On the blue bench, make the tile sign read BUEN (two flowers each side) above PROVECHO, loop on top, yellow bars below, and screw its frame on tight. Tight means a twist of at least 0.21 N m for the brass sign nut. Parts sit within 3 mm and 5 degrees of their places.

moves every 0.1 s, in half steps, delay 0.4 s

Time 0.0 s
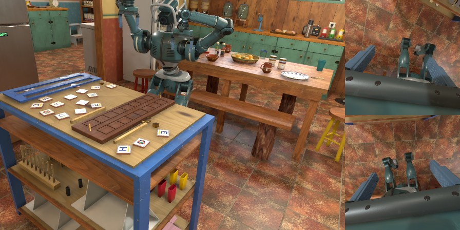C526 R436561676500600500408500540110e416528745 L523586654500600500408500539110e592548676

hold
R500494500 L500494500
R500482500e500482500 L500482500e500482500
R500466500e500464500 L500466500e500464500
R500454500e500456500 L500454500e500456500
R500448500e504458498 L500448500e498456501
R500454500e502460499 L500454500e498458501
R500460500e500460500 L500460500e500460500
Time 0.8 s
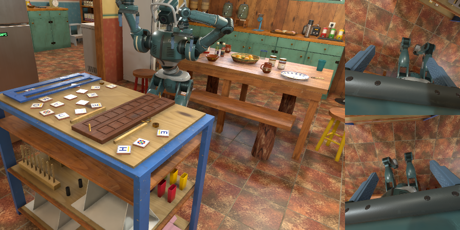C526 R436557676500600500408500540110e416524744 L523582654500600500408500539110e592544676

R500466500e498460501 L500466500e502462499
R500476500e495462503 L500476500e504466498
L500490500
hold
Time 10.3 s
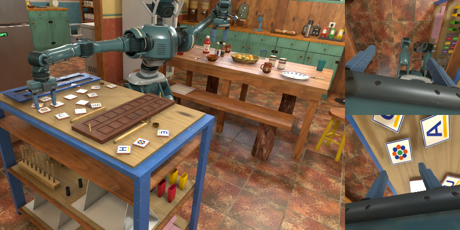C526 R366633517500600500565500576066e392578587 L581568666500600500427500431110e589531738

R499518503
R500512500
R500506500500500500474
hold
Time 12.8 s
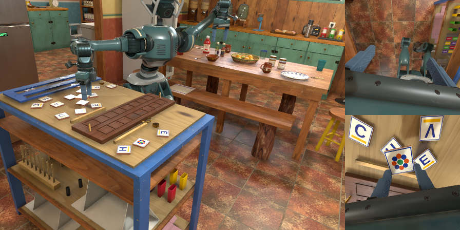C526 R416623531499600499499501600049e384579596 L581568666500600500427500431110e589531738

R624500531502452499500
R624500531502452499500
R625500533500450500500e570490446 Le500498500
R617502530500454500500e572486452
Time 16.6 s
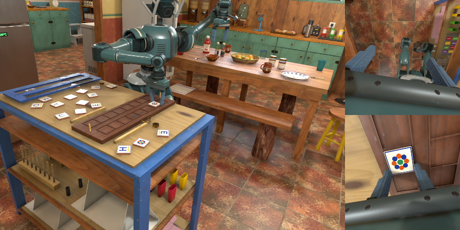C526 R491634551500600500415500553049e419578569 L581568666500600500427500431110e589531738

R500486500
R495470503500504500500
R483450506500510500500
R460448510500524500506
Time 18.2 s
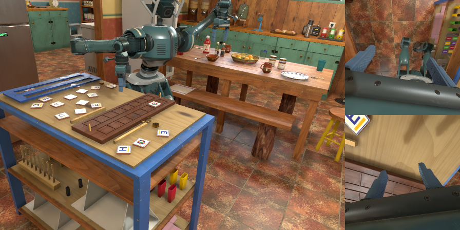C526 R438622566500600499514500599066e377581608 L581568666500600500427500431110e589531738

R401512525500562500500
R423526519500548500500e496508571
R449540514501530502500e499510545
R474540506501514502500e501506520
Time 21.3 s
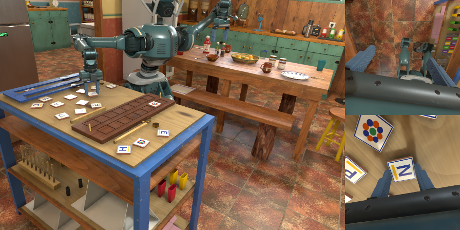C526 R401635577499600500583501556049e370581644 L581568666500600500427500431110e589531738

R574490404500542500500e531490376
R575498402500542500500e542494380
R575500402500542500500e553496388
R573500403498544501500
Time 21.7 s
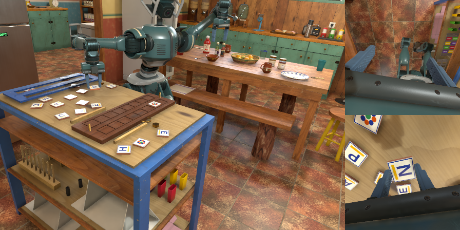C526 R410623565499600500592500540049e372579624 L581568666500600499427500431110e589531738

R575500402498544501500
R575500402497544499500
R575502402497544499500
R574500400498544501500
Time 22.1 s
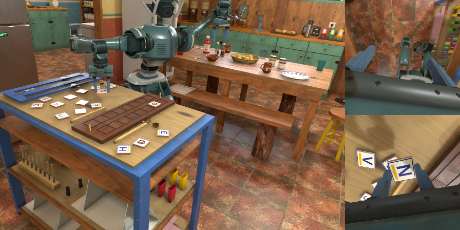C526 R426622543499600501600500508049e383578598 L581568666500600500427500431110e589531738

R573500403498542501500
R566504411498538501500e603494442 Le500500500
R558510421497534499500
R539524443496524500500
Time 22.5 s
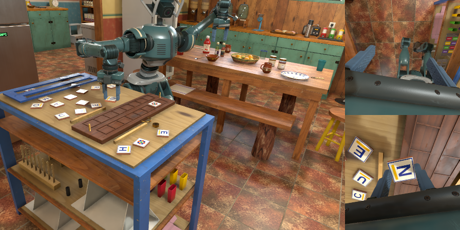C526 R443622522500600501597500475049e402578578 L581568666500600499427500431110e589531738

R521538465496514502500
R506532484498508501500
R500520496
R497510499
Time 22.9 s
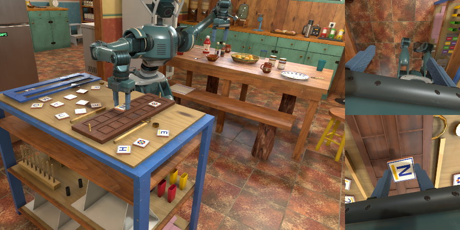C526 R457624504500600501586500450049e423577568 L581568666500600499427500431110e589531738

hold
hold
hold
hold
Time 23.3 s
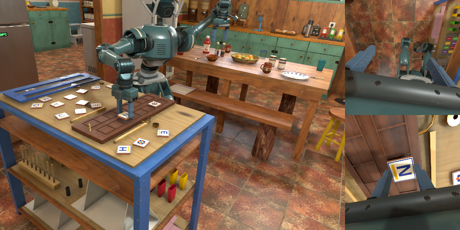C526 R459630501500600500584500445049e425579567 L581568666500600500427500431110e589531738

R500502500
R497506499501500502500
R497510499
R497510499
R500508500
R500506500
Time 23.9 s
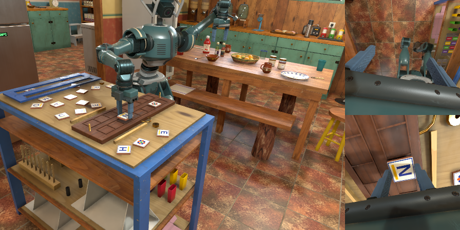C526 R458631500499600500584501445049e425579567 L581568666500600500427500431110e589531738

R500506500
R500508500
R500506500
R500504500
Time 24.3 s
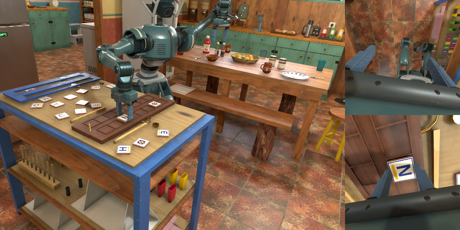C526 R458633500499600500584501445049e425580567 L581568666500600500427500431110e589531738

hold
hold
R500500500500500500511
hold
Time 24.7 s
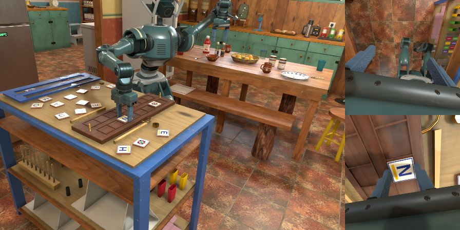C526 R458634500499600500584501445049e425580567 L581568666500600500427500431110e589531738

hold
hold
R500498500
R500490500
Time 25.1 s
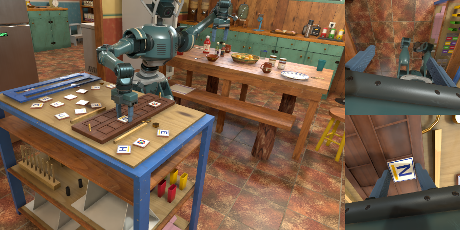C526 R458634500499600500584501445060e425580567 L581568666500600500427500431110e589531738

R498478501500502500500
R487460504500508500500
R471446509500516500506
R442456517500534500500
R414476524502552499500
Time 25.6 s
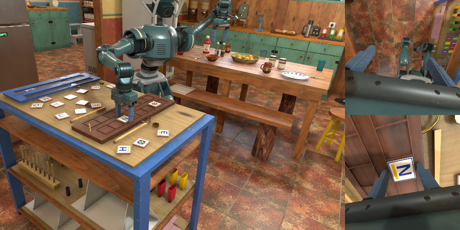C526 R458632500499600500584501445060e425579567 L581568666500600500427500431110e589531738

R392490530502566499500
R381498533500572500500
R375500536500574500500
R373500537502576499500
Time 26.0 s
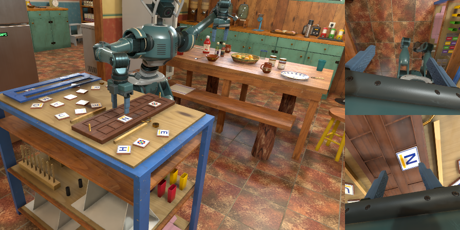C526 R446623504499600501567501426066e415577571 L581568666500600500427500431110e589531738

R375500536502576499500
R375502536500576500500
R375502536500576500500
R375500536500574500500e459504544
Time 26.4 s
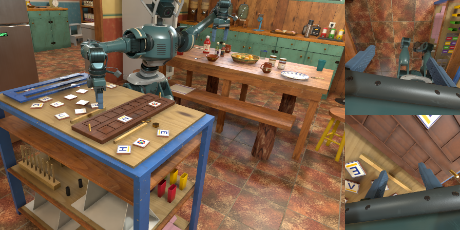C526 R419622512500600500516500401066e397577582 L581568666500600500427500431110e589531738

R374500534500574500500e466504541
R374500534500576500500e474504533
R375500536502576499500
R379502534503572501500
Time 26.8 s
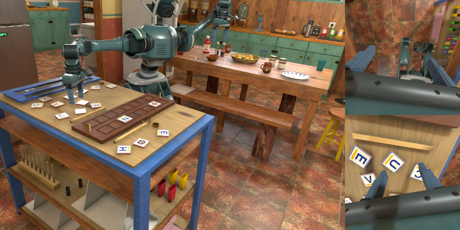C526 R391622520500600500459500409066e386577594 L581568666500600499427500431110e589531738

R387508532501566502500
R404518526499558503500
R434532519499542503500
R462544509500522500500
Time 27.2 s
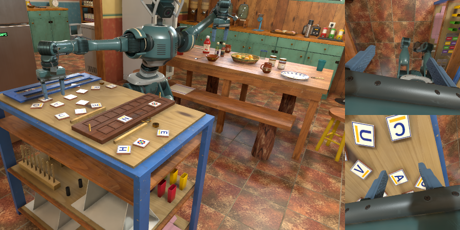C526 R367622527501600500420501440066e382577600 L581568666500600499427500431110e589531738

R484536503500510500500
R496522500
hold
hold
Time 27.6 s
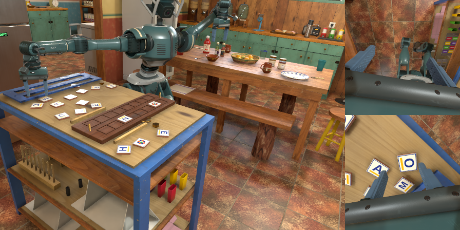C526 R348628533500600500403500475066e382578600 L581568666500600499427500431110e589531738

hold
hold
R500510500
R498522501
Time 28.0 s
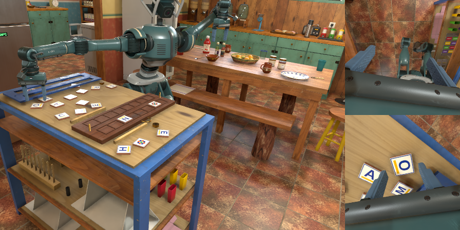C526 R347632533500600500403500477066e382578600 L581568666500600499427500431110e589531738

R498528501501500502500
R501528502
R500522500e504512498
R498514501
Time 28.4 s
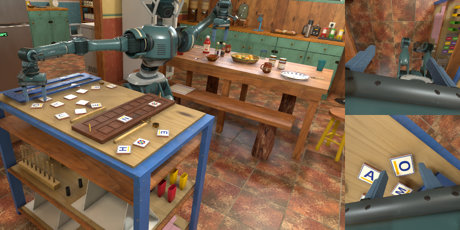C526 R347634533500600500403500477066e382579600 L581568666500600500427500431110e589531738

hold
hold
hold
R500500500500500500474
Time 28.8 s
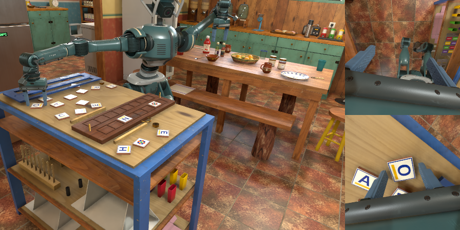C526 R347639533499600500403500477066e382580600 L581568666500600500427500431110e589530738

hold
hold
hold
hold
